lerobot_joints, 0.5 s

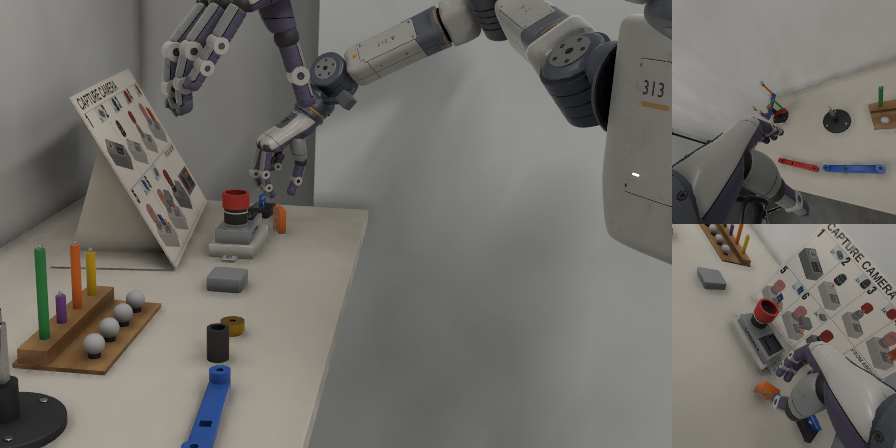R joints 46 115 -83 79 -28 37 118, 291 -734 79, -1 0 -100, 100 -6 -1, 24, tips 15 27 124, 24 67 126, 6 66 125, -10 40 66, -21 39 60. L joints 111 8 -84 73 -106 89 -116, 624 -38 346, 0 0 -100, -100 0 0, 96, tips 15 12 123, 21 -106 124, 4 -106 125, -13 -107 122, -28 -104 102. Torso joints 679. Camera 889 675 447, -43 -86 -27, -90 44 4
{"right_j1.pos": 46.4, "right_j2.pos": 114.8, "right_j3.pos": -82.7, "right_j4.pos": 79.3, "right_j5.pos": -28.0, "right_j6.pos": 37.4, "right_j7.pos": 118.3, "right_grip.pos": 25, "right_thumb_x.pos": 15.3, "right_thumb_y.pos": 27.3, "right_thumb_z.pos": 124.2, "right_index_x.pos": 23.6, "right_index_y.pos": 66.8, "right_index_z.pos": 125.7, "right_middle_x.pos": 6.3, "right_middle_y.pos": 66.3, "right_middle_z.pos": 124.9, "right_ring_x.pos": -9.7, "right_ring_y.pos": 40.3, "right_ring_z.pos": 66.0, "right_little_x.pos": -21.4, "right_little_y.pos": 39.1, "right_little_z.pos": 59.7, "left_j1.pos": 111.3, "left_j2.pos": 8.4, "left_j3.pos": -83.8, "left_j4.pos": 72.7, "left_j5.pos": -106.0, "left_j6.pos": 89.0, "left_j7.pos": -116.4, "left_grip.pos": 100, "left_thumb_x.pos": 15.0, "left_thumb_y.pos": 12.0, "left_thumb_z.pos": 123.1, "left_index_x.pos": 21.1, "left_index_y.pos": -105.6, "left_index_z.pos": 124.2, "left_middle_x.pos": 4.0, "left_middle_y.pos": -106.2, "left_middle_z.pos": 125.3, "left_ring_x.pos": -12.6, "left_ring_y.pos": -106.9, "left_ring_z.pos": 121.5, "left_little_x.pos": -28.2, "left_little_y.pos": -104.4, "left_little_z.pos": 102.2, "t1.pos": 678.5}

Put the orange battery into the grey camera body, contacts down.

{"right_j1.pos": 47.7, "right_j2.pos": 113.1, "right_j3.pos": -85.6, "right_j4.pos": 78.7, "right_j5.pos": -26.7, "right_j6.pos": 35.6, "right_j7.pos": 116.5, "right_grip.pos": 25, "right_thumb_x.pos": 15.4, "right_thumb_y.pos": 29.3, "right_thumb_z.pos": 124.3, "right_index_x.pos": 23.6, "right_index_y.pos": 63.9, "right_index_z.pos": 125.3, "right_middle_x.pos": 6.3, "right_middle_y.pos": 64.5, "right_middle_z.pos": 124.9, "right_ring_x.pos": -9.8, "right_ring_y.pos": 40.5, "right_ring_z.pos": 65.8, "right_little_x.pos": -21.8, "right_little_y.pos": 39.1, "right_little_z.pos": 59.2, "left_j1.pos": 111.3, "left_j2.pos": 8.4, "left_j3.pos": -83.8, "left_j4.pos": 72.7, "left_j5.pos": -106.0, "left_j6.pos": 89.0, "left_j7.pos": -116.4, "left_grip.pos": 100, "left_thumb_x.pos": 15.0, "left_thumb_y.pos": 12.0, "left_thumb_z.pos": 123.1, "left_index_x.pos": 21.1, "left_index_y.pos": -105.6, "left_index_z.pos": 124.2, "left_middle_x.pos": 4.0, "left_middle_y.pos": -106.2, "left_middle_z.pos": 125.3, "left_ring_x.pos": -12.6, "left_ring_y.pos": -106.9, "left_ring_z.pos": 121.5, "left_little_x.pos": -28.2, "left_little_y.pos": -104.4, "left_little_z.pos": 102.2, "t1.pos": 678.5}
